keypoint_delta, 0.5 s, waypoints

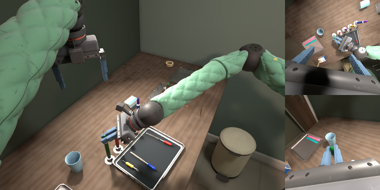R -156 578 445, -85 50 -13, -14 0 99, 11. L -175 305 443, 0 100 0, 95 0 31, 110. Camera 731, -1 63 77, 100 2 0

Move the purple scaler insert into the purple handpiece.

R500499500505501473497501527 L500500500500500500500500500
